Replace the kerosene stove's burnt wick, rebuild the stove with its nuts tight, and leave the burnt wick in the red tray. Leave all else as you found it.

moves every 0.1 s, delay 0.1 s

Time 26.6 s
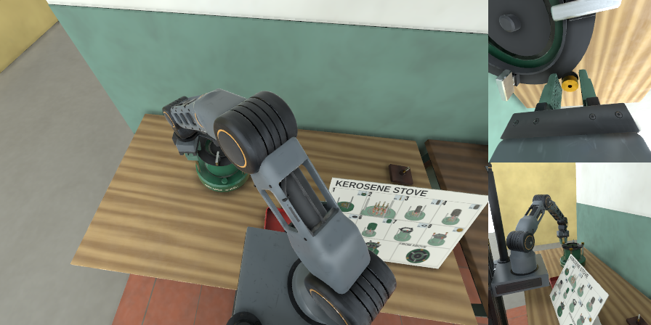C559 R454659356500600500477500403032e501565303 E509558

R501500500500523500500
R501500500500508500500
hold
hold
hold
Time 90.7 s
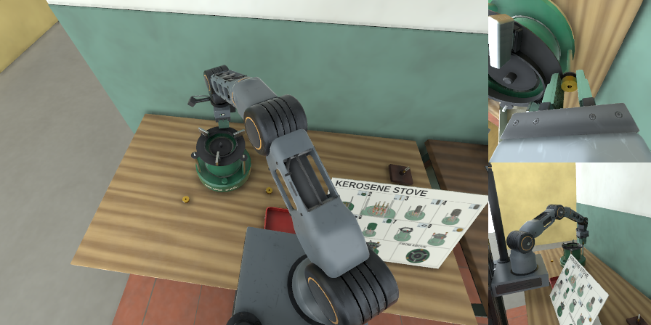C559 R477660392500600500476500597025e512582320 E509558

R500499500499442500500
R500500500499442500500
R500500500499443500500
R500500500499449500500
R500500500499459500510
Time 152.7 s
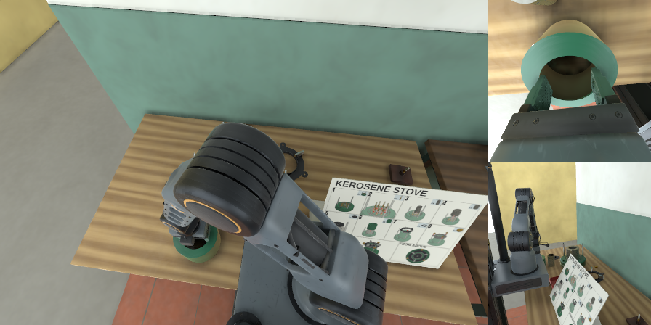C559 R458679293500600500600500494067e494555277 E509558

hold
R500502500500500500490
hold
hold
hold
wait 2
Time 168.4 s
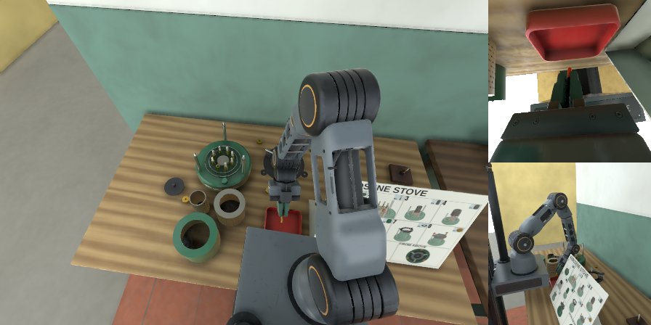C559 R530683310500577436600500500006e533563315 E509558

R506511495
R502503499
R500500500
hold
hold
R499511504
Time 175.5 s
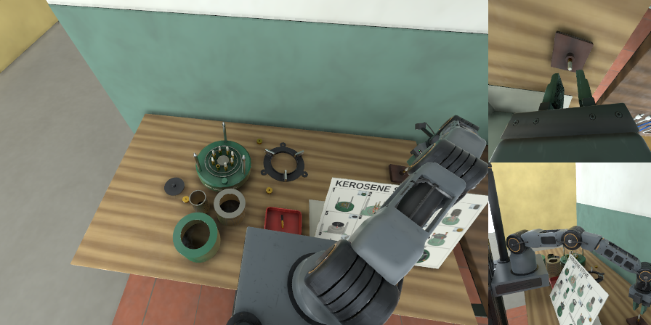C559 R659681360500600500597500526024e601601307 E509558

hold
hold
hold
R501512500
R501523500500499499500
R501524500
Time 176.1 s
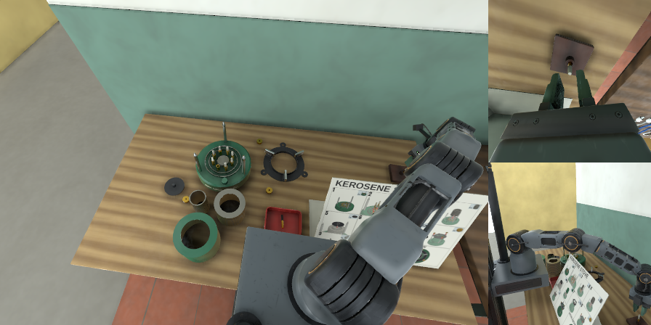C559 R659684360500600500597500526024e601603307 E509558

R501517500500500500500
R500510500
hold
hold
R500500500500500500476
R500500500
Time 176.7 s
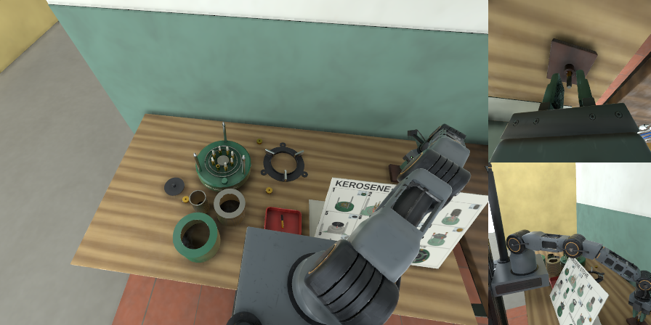C559 R659691360500600500597500526024e601610308 E509558

hold
hold
hold
hold
hold
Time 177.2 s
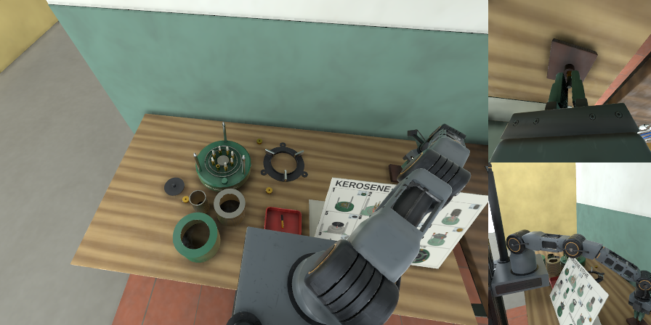C559 R659691360500600500597500526007e601610308 E509558

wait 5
R500500499
hold
hold
hold
R500486500
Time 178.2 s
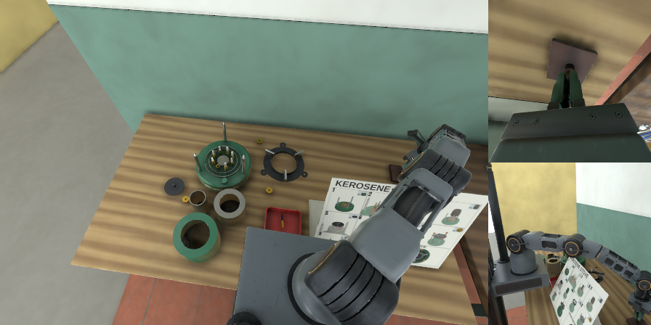C559 R659691360500600500597500526006e601609307 E509558

R497472501
R487464503
R474465506
R463468508
R456473509
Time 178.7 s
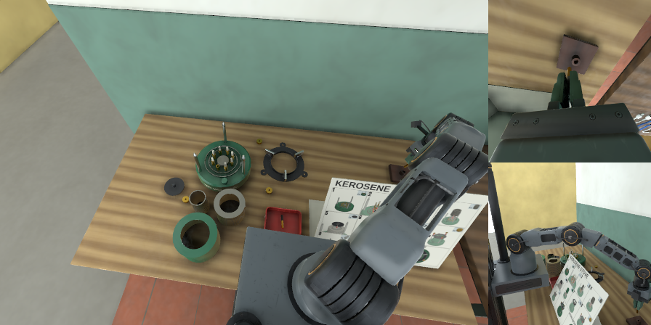C559 R653677361500600500597500526006e598593308 E509558

R453478509
R451481509
R450483509
R450485508
R449487507
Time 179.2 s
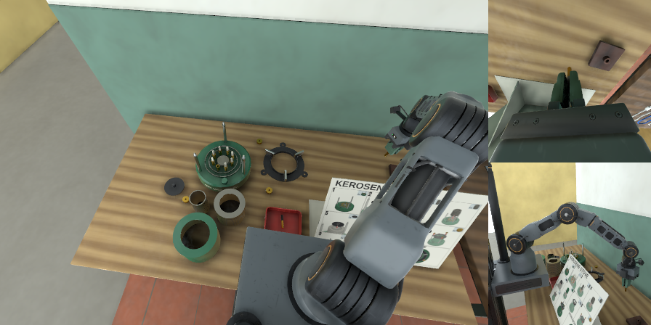C559 R628665366500600500597500526006e584572309 E509558

R448488507
R448489506
R448490505
R448490504500500500500
R448491504
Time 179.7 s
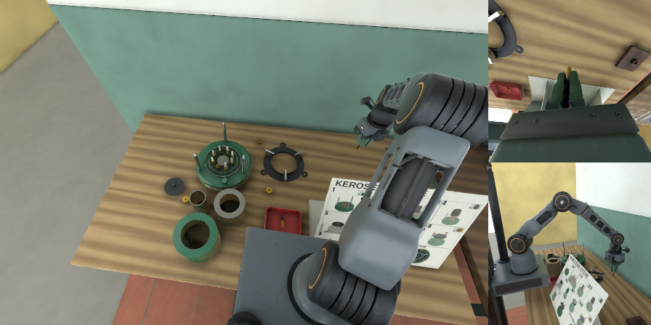C559 R596658369500600500597500526006e566558307 E509558

R448492503
R448493502
R448493501
R447494501
R447495500
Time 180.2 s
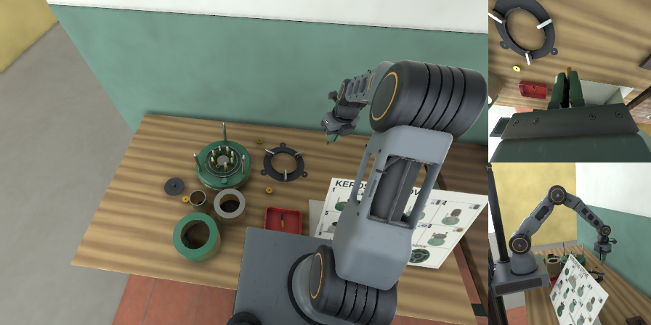C559 R570654370501600500597499526006e555553306 E509558

R447495499
R448496498
R448497498
R448498497
R447498496
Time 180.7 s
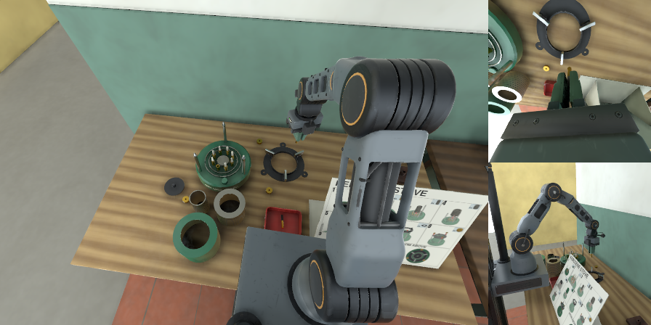C559 R541652369500600500597500526006e542550303 E509558

R447499494500499500500
R448500494
R448502494
R448503493
R448504492
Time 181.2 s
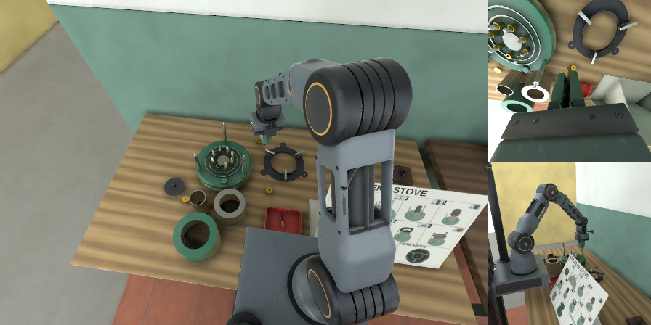C559 R512652366501600500596499527006e530550302 E509558

R449506491
R449509490
R450512490
R454518490
R460524491
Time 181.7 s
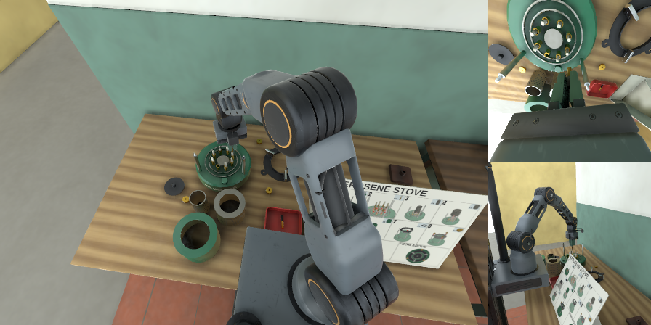C559 R483656361501600500596499527006e516555303 E509558

R474529494
R489530497
R498524499
R500516500
R500508500
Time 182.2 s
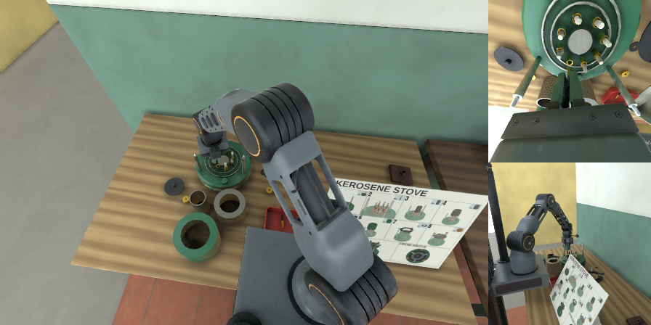C559 R471670358500600500596500527006e507565306 E509558

hold
hold
R501500500
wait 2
R501504501
R501508501
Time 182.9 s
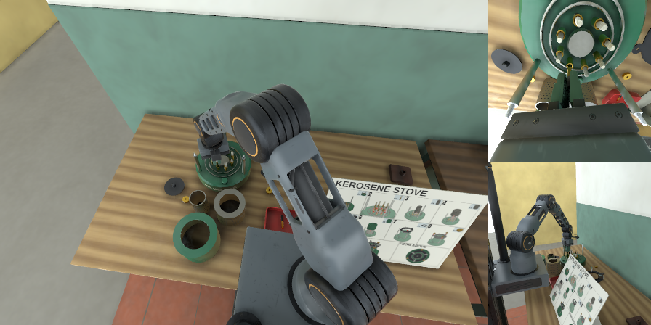C559 R471672358500600500596500527006e507566307 E509558

R501508501
R500506501
hold
R500502500
hold
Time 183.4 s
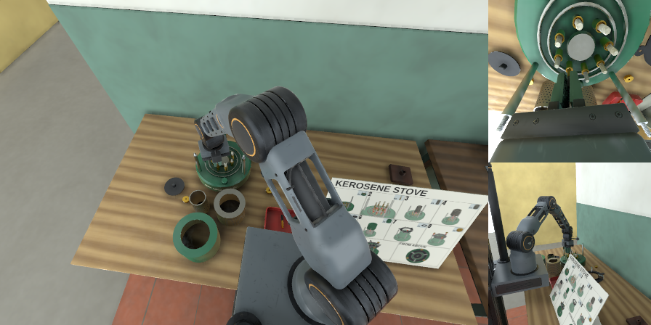C559 R471675358500600499596500527006e506568309 E509558

hold
R500505500
R500510500
R500512500
R500510500
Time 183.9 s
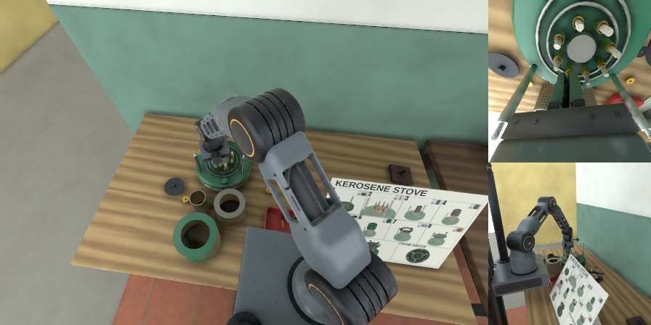C559 R471678358500600500596500527006e506569309 E509558

R500506500
hold
hold
R501503500500500500511
hold
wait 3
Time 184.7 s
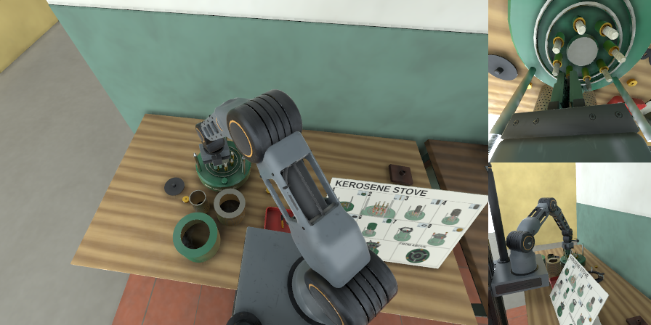C559 R471680358500600500596500527008e505571310 E509558

hold
hold
hold
hold
R500486500
R500473499500501500512
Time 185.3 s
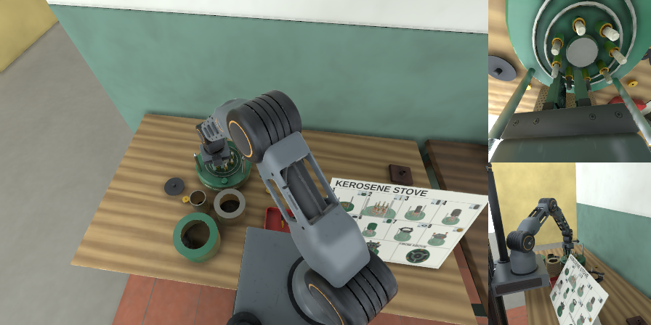C559 R472680358500600500596500527017e505571310 E509558

R503471492500504500500
R506476482500508500500
R510484469500514500500
R513492458500519500500
R515499453500521499500
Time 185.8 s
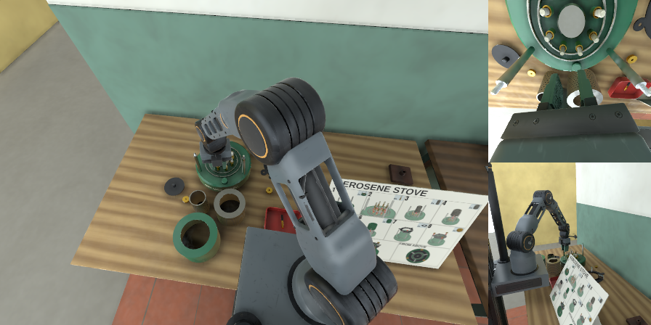C559 R475668348500600500599500510029e509559302 E509558

R516503453500521499500
R515506454500521500500
R514507457500520500500
R511506468499515500500
R507505480499509500500
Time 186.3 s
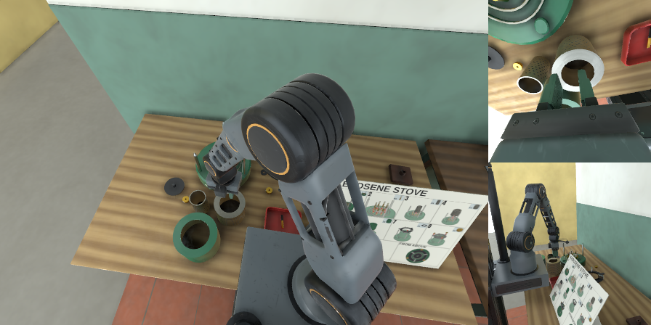C559 R483670323500600501596500472029e512549291 E509558

R504503490
R501501497500501500500
R500500500
hold
hold
R500509500
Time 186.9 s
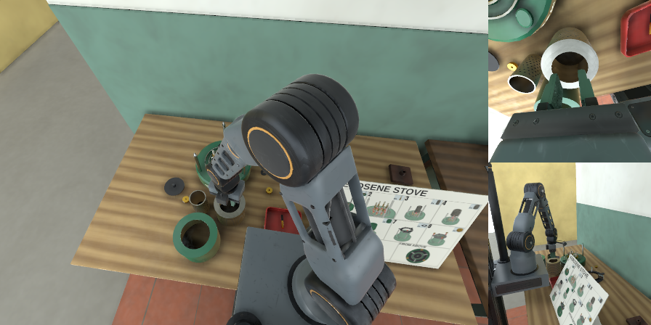C559 R484671320500600500594500466029e512548289 E509558

R500518499
R500521499
R500519500
R500516500
R500512500500500500517
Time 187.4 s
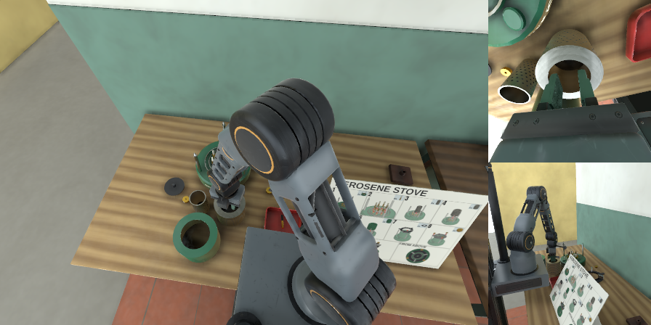C559 R484680319500600500594500466029e508553294 E509558

R500507500
R500503500
R500501500
hold
hold
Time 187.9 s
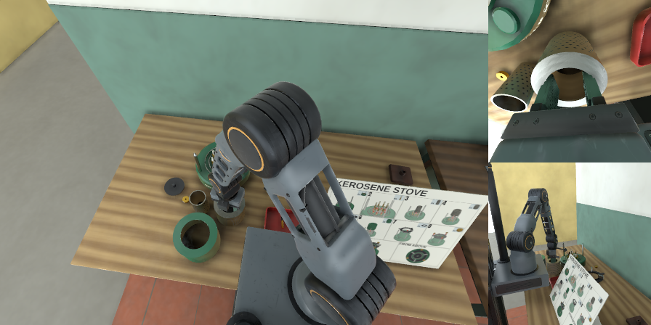C559 R484684319500600500594500466043e506556296 E509558

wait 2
R500485500
R500468501500499500500
R500456504500497500500
R499451507500496500500
R497450512500495500500
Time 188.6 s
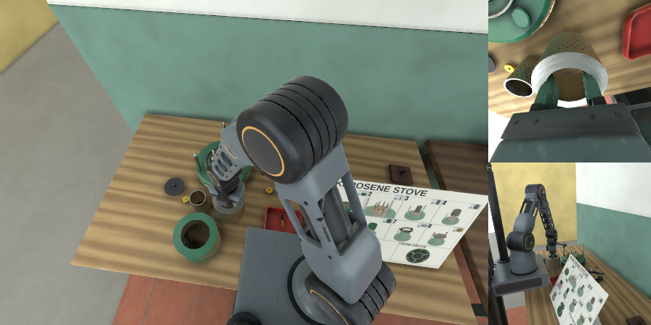C559 R484672320500600500595500468043e512549290 E509558

R497451517500495500500
R496454523499494500500
R495457529500494500500
R493463536500495500500
R493469540500495500500
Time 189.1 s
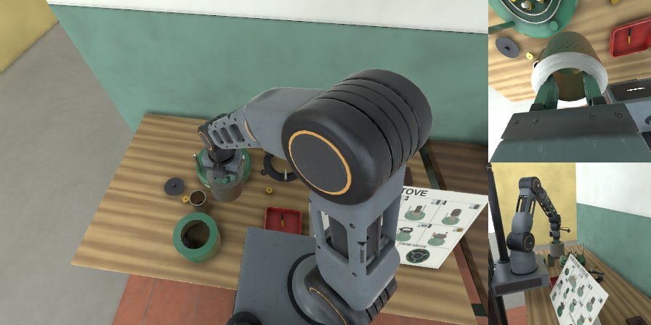C559 R482643333500600500598500479043e522541282 E509558

R492477545500494500500
R491483548500494500500
R491490549500494500500
R492496547501495500500
R494500538501496500500
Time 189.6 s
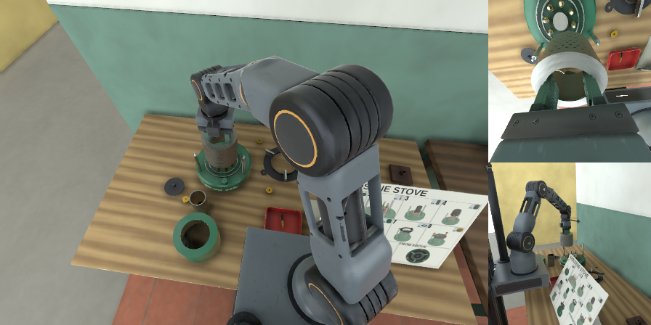C559 R478633355500600499599500490043e519547292 E509558

R496502525
R498502512501499500500
R499500503
R500499500
R500499500
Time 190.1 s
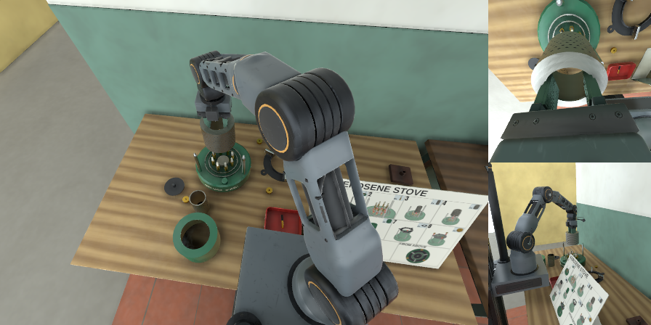C559 R476634367501600500600499494043e516554300 E509558

hold
hold
R500513499
R500528499
R500538499
R501540499
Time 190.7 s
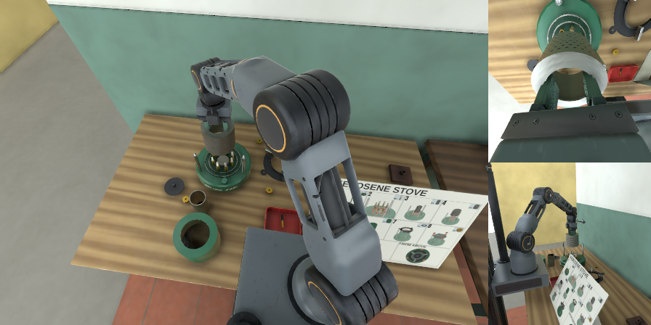C559 R475640367500600500600500494043e515555302 E509558

R501541499
R501540499
R500536500
R500530500
R500520500500500501500
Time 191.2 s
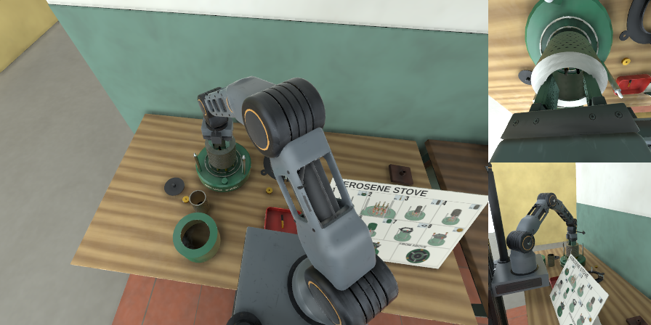C559 R476664367501600500600499494043e510565309 E509558

R500512500
hold
hold
R500501500
hold
R501501500500499500490
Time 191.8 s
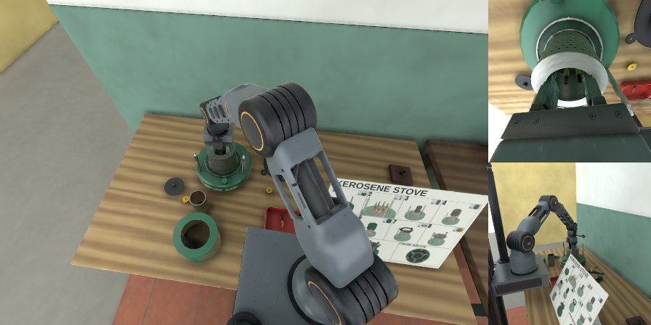C559 R475668367500600500600500493043e510567310 E509558

R501501500500499500490
R500501500500500500490
hold
R500501500500500500490
hold
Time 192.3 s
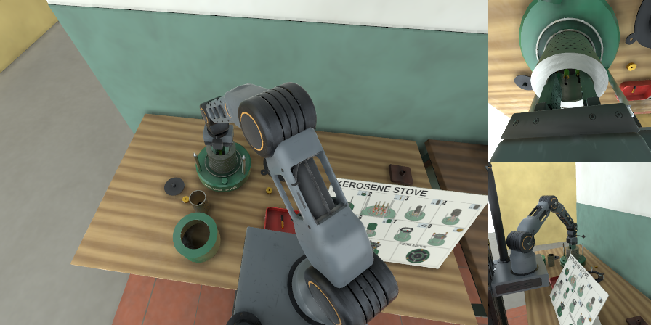C559 R475669367500600500600500494033e510567310 E509558

hold
hold
hold
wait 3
R500486500
R500473499500500500526
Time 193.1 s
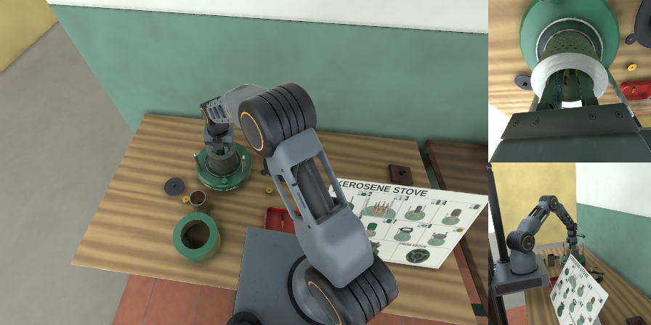C559 R476668367500600500600500494030e510567310 E509558

R499472492
R497478483
R492487469
R489495456
R488501450
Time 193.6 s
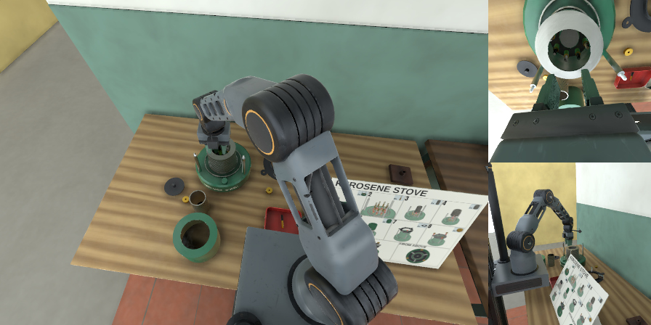C559 R473657357500600500600500494043e512558302 E509558

R489504450
R489507450
R488509450
R488510450
R489511450
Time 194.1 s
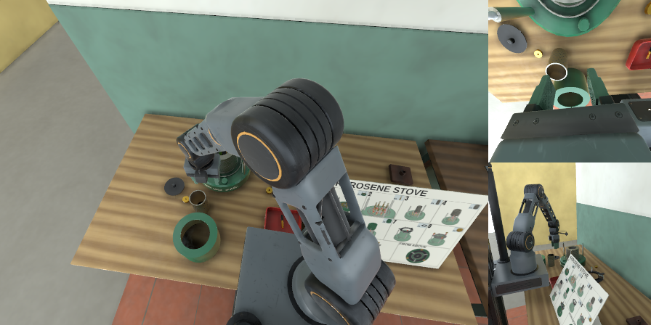C559 R467660329500600500600500494056e509550290 E509558

R489511450
R489512451
R489513452
R489512454
R492510464
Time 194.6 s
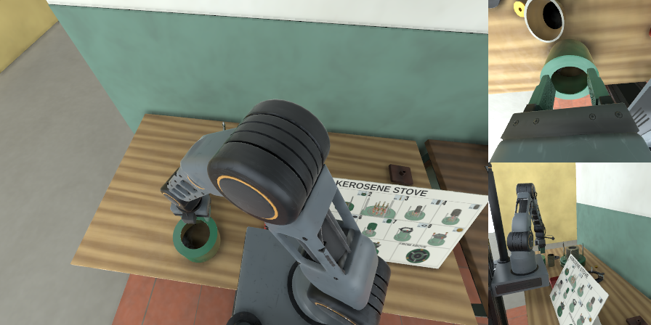C559 R461667302500600500600500494056e504548279 E509558

R494507476
R497504488
hold
hold
hold
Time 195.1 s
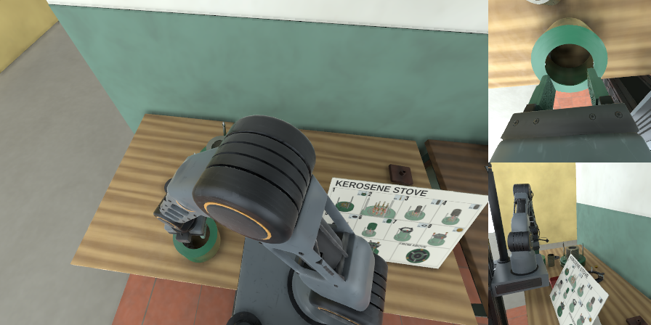C559 R458669293500600500600500494056e500549274 E509558

hold
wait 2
R500511500500501500500
R500522500
R500523500
R500517500500500500516
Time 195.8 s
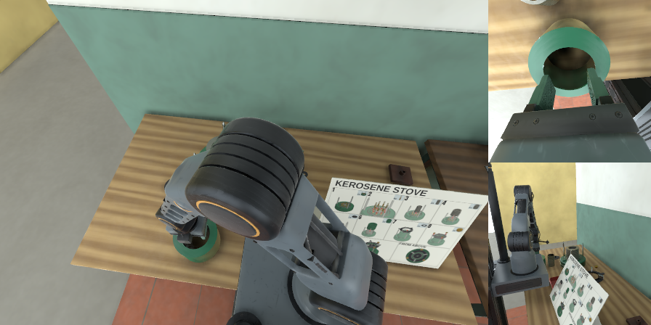C559 R458674293500600500600500493056e497552276 E509558

R500510500
R500504500
R500501500
hold
hold
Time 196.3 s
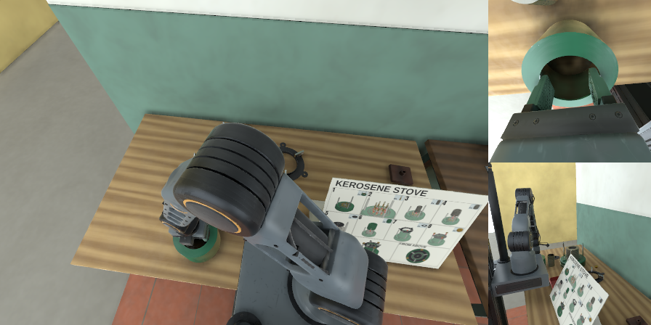C559 R458679293500600500600500493064e494555277 E509558

hold
hold
R500483500
R500466500
R500453501
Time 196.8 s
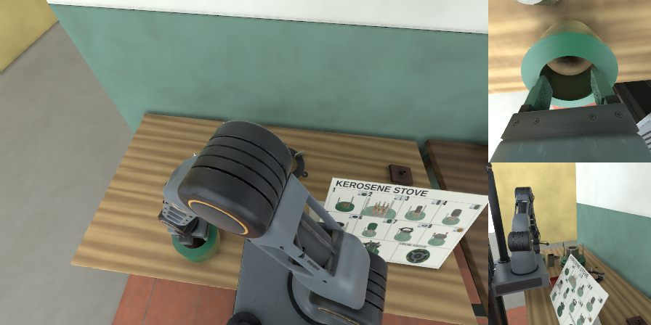C559 R458674293500600500600500493067e496553276 E509558

R501448502
R501447509
R503450517
R506455528
R508461536
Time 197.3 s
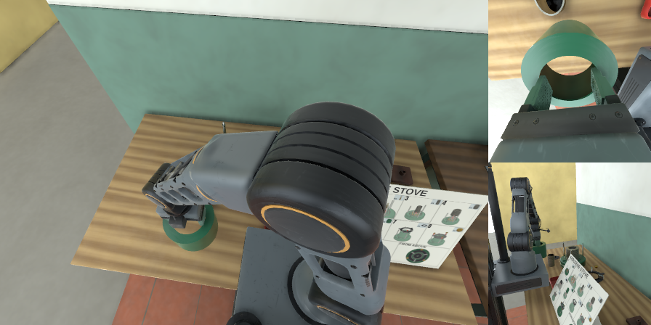C559 R459647298500600500600500493067e513541270 E509558

R510469543
R511475547
R511481550
R512485551
R512489552
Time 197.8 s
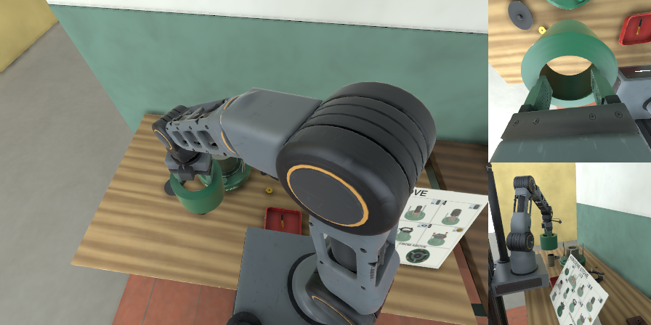C559 R465633323500600499600500493067e520539275 E509558

R513492553
R513494553
R512496553
R512499553
R512501551
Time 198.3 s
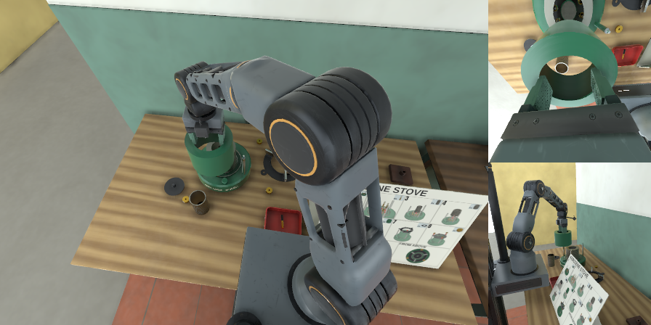C559 R472629351500600499600500493067e518545288 E509558

R510501541
R507501528
R503501513
R501500504
hold
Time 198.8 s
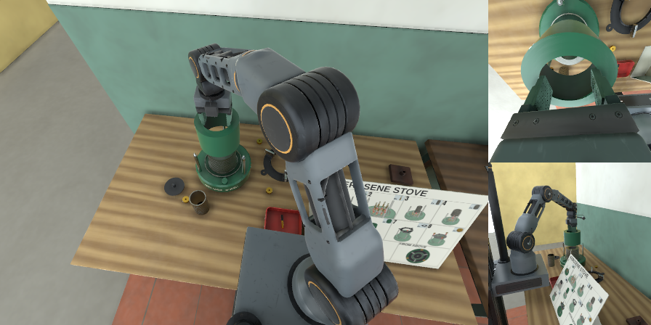C559 R476630367500600500600500493067e517553299 E509558

hold
hold
R500513499500499500500
R500528499
R500537499
R500539499
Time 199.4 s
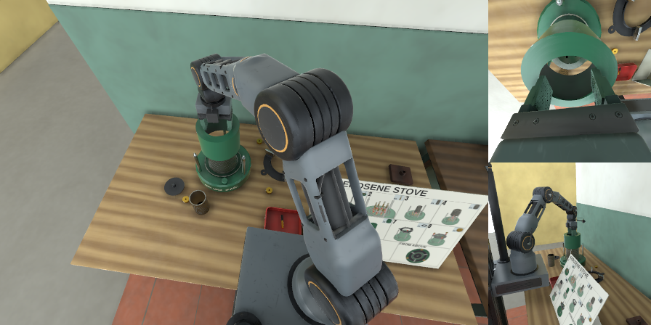C559 R476638367500600500600500494067e516554301 E509558

R501541499
R501540500
R501536500
R500529499
R500520499
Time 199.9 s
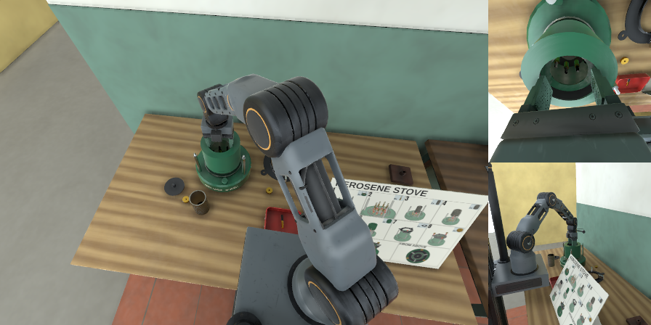C559 R476660367500600500600500494067e512562307 E509558

R500512500
R500505500
hold
hold
R500501500500500500490
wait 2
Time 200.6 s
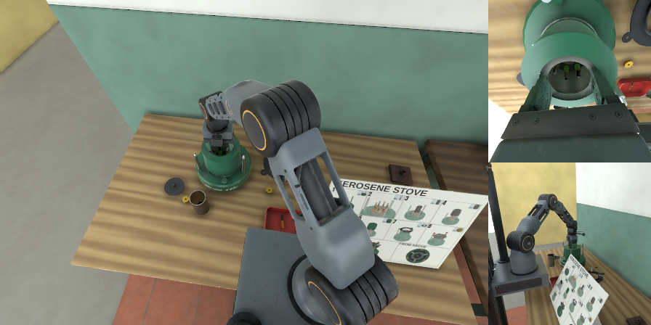C559 R476664367500600500600500494067e511565309 E509558

hold
hold
hold
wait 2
R500486499500500500460
R499472497500500500460
